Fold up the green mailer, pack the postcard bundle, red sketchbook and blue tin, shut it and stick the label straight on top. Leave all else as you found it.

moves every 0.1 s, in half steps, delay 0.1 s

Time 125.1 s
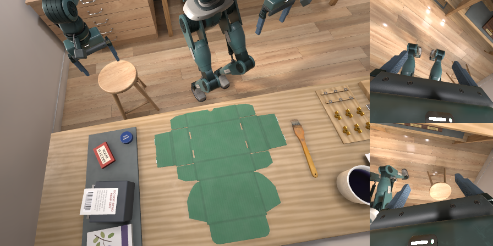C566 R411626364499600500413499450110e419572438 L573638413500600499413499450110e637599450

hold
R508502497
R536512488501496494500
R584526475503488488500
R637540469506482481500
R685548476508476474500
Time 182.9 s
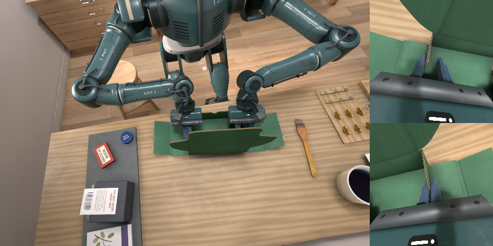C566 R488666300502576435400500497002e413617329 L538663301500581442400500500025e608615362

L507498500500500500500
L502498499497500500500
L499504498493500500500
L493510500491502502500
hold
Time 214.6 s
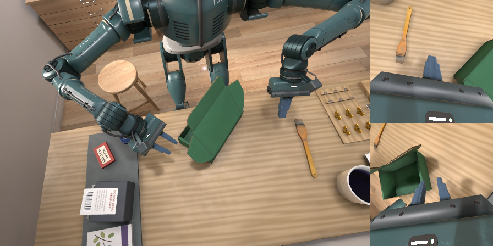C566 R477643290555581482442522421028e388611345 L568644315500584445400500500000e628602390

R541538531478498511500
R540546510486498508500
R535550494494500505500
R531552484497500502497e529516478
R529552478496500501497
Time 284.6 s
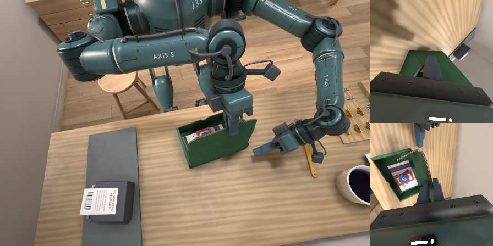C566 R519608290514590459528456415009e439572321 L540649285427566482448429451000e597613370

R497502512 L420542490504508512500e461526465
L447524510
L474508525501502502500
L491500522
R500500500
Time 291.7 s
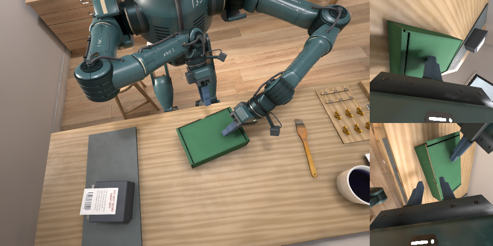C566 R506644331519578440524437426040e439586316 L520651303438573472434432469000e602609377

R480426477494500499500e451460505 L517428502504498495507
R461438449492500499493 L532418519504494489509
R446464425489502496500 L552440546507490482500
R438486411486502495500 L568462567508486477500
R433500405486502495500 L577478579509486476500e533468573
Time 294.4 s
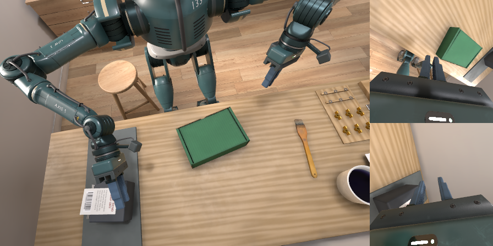C566 R446629246524542413511409459032e371598336 L554628336478594473424466445008e613593407

B500505449
B500506440
B499506440
B499505448
B500504463
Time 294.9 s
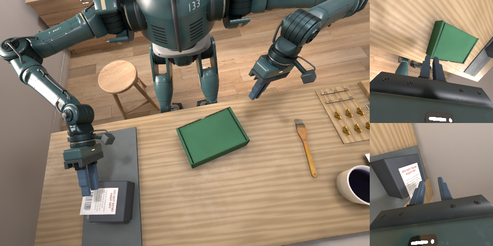C566 R418629255508542410504409458032e360598357 L541628324473594477415466459008e611593384

B500502481
hold
hold
hold
hold
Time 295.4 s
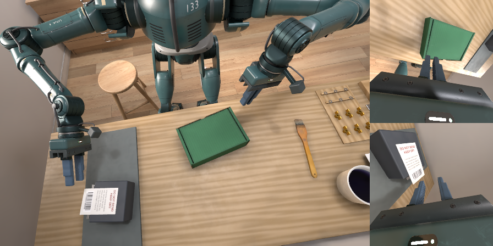C566 R408629260502542409501409458032e358598366 L535628321472594479413466465008e610593375

hold
R497522502486500501496
R495544504472500499494
R493556508466500498500
R493552508463500498500
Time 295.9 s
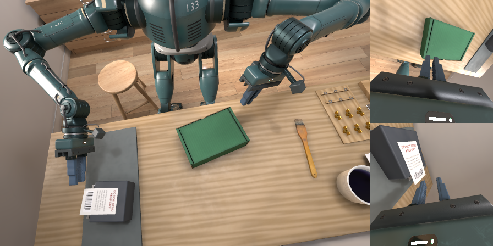C566 R407634261501533406501406467026e357603367 L535628321472594479413466465008e610594375

R494554505462502499500
R496552501463500501500
R500538483473498500500
R499518463484500499500e521522472
R501504452e524508465
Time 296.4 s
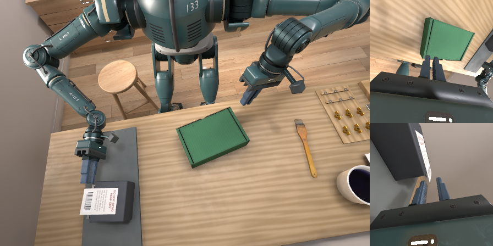C566 R406647261502503400500400497026e358618367 L535628321472594479413466465008e610593375

R502500453497500500500e522504469
R500500470
hold
hold
R501500502501500502474
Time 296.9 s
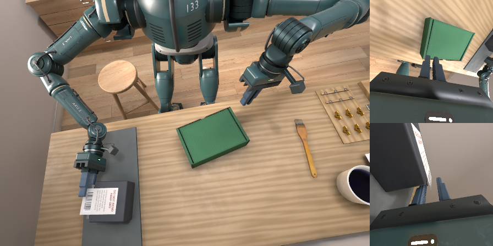C566 R406648252501500400500400500026e362619361 L535628321472594479413466465008e610593375

R500500500
hold
hold
hold
hold
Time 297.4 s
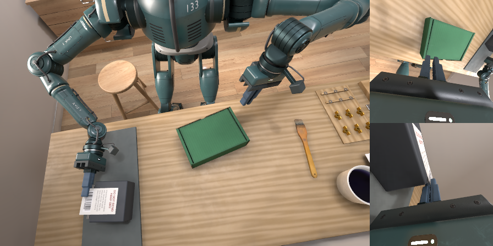C566 R406648252502500400500400500000e362619361 L535628321472594479413466465008e610593375

hold
hold
R500486500
R500466500
R500440500
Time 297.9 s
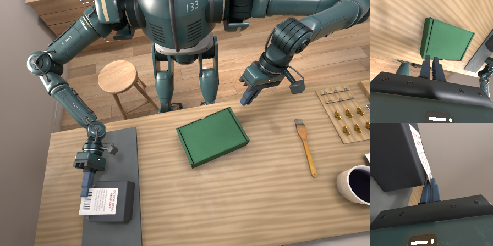C566 R406646252502500400500400500000e362619361 L535628321472594479413466465008e610593375

R505424504
R533428518500496500500
R564444535501492502500e499472496
R588470547501490502500
R599492551501488502500
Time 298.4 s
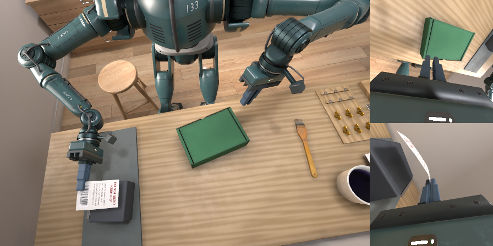C566 R415629256505501400501400499000e360612363 L535628321472594479413466465008e610594375

R601504554502488503500
R602504556502488503500
R605502556501488502500e528502464
R604502555501488502500
R601502554501488502500
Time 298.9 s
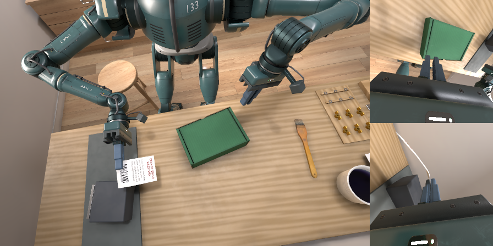C566 R442629271516503401503400498000e365613356 L535628321472594479413466465008e610594375

R601504554502488503500
R602502556502488503500e558510451
R602502556501488502500e563508450
R602502556501488502500e571512451
R602502556501488502500e578516454
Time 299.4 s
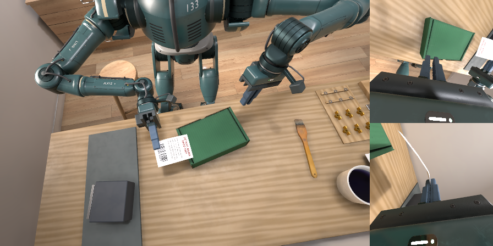C566 R469630286526505404505400496000e379615343 L535628321472594479413466465008e610593375

R602502556501488502500e583516457
R600502553501488502500e588516464
R592502549501488502500e581514471
R576502541501490502500e570510480
R542502523
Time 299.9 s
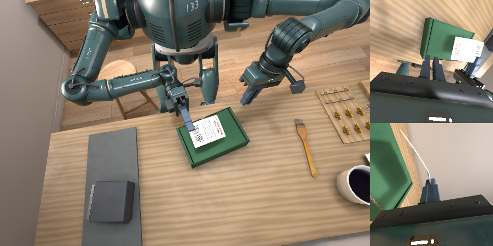C566 R495631299536507407507400496000e401619333 L535628321472594479413466465008e610593375

R513500508
R500500500
hold
R500502500 L498504497
R500520500497500500500 L480518483503502500500
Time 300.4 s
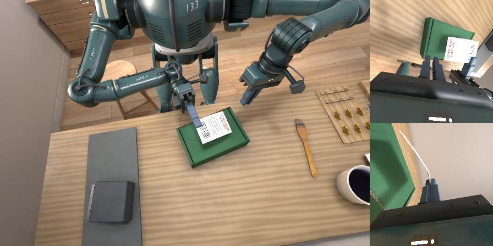C566 R499631301537507407507400496000e406620332 L535628321472594479413466465008e610593375

R499542498494502499500 L458536464507502502500
R499554498493502498500 L443552451508504504500
R500552500492502496500 L436558445508504504500
R501546502 L441562452507504502500
R500540500496500498500e506518505 L454566462506502501500
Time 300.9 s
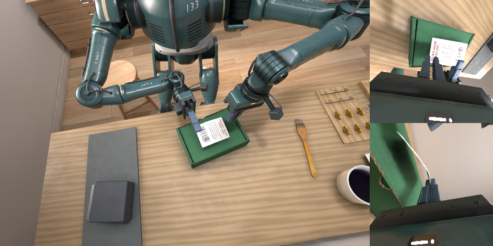C566 R498642301536501407506400501000e407627333 L522639310469594486413466465008e603594362

R500532500 L474558479
R500524500500500500500 L492546493
R500514503 L500534500498500501500
L501528502
hold
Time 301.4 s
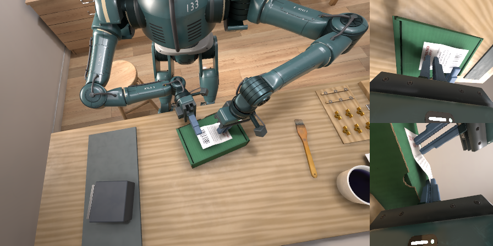C566 R499648302536500407505400502000e408631334 L518651306468594487413466466008e598599354

R499500498 L503518500
hold
hold
R499496498500500500510
R494494499
R479494498
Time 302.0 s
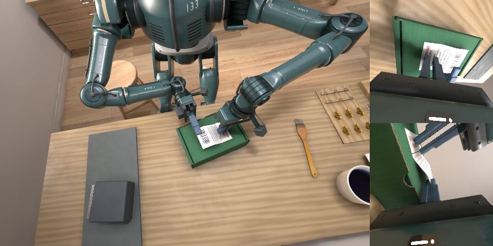C566 R499648302536500407505400502001e408631334 L518651306468594487413465466007e598599355

R460494497503500500506 L500514500
R451486495507500502500 L496490498505500496500e491484492
R446480491512502506512e442462506 L489468496506500491511
R449466489522502509500e446444505 L472468489507500480500
R452456489528502511515e448434507 L457486483512500469517
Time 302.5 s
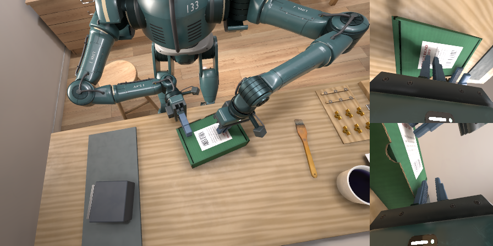C566 R489645300535505407507400497025e397626336 L517649305471595489412469465010e596596353

R454452489532502513500e449428509 L449500479514500465500
R456454491532502513514e454428512 L452504479514500465500
R458454491531502512500e459430516 L465512486509500476500
R461460492528502511500e465438516 L482524493505500486500
R476476495518500507500e478458514 L496532498
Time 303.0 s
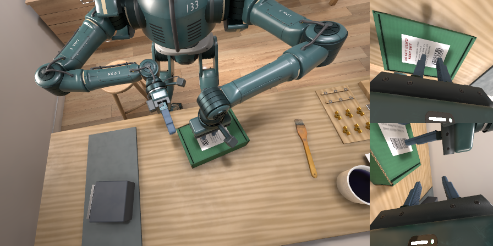C566 R476633298532534411517406470051e385608339 L505648301498600499407498463027e573589337

R492492499507500502500e494488505 L499532498
Re500502500 L500522500
L502514499500500500503
L500514500503500500503
hold
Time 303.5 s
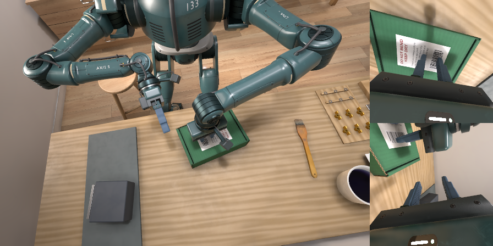C566 R474629297530542414520409463051e382603340 L504652301500600499407500463029e571590335

L500514500
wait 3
L500484500
L504454502500500500505
L522430516497500500500
L544428535497500500510
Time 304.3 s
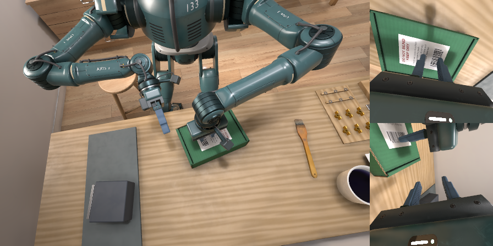C566 R473630297530542415520409462051e382603340 L505648301500600500407500463031e571589336

L563440547496500498500
L573452557495500496508
L577458562495500496500
L576460561495500496506
L571462554496500498500
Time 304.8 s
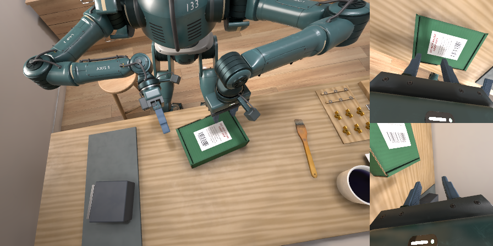C566 R474630297531542414520409463051e382603340 L521633313502600495407500463049e588583348

L561468547496500498500
L536482528
L513494510
hold
hold
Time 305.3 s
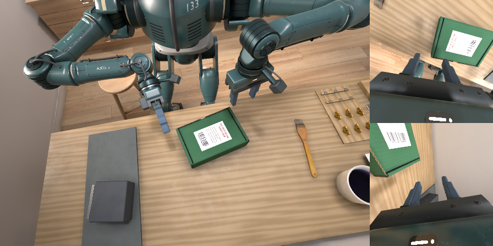C566 R473630297530542414520409463051e382603340 L533627323503600492407500463055e599583360

hold
hold
hold
hold
hold
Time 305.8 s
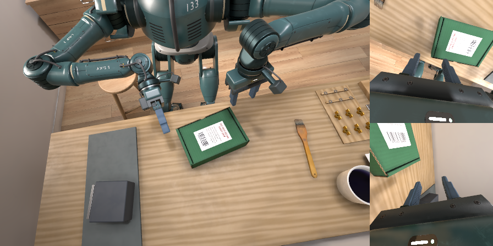C566 R473630297530542414520409463051e382603340 L533626323503600492407500463055e598583359

hold
hold
hold
hold
hold
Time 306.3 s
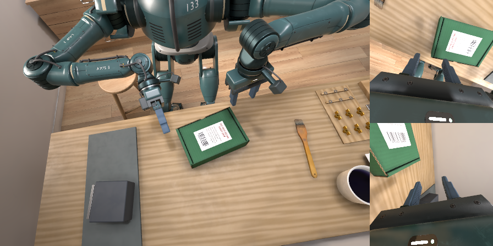C566 R474630297530542414520409463051e382603340 L533626323503600492407500463055e598583359

done
